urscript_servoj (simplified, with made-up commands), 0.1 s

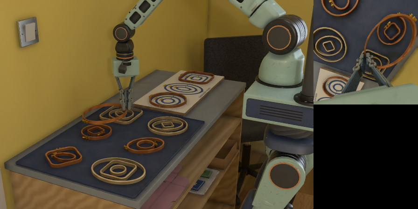R joints 9 52 14 89 -16 41 63, 586 7 83, 0 0 -100, 77 63 0, 5. Torso joints 432. Base. Camera -181 1297 693, 41 -83 -38, -90 -44 0
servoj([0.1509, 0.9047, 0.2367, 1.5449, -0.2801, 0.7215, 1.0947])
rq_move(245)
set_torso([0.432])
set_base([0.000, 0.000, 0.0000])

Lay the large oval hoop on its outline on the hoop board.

servoj([0.2298, 0.8678, 0.2175, 1.6074, -0.2594, 0.6910, 1.1734])
rq_move(255)
set_base([0.000, 0.000, 0.0001])
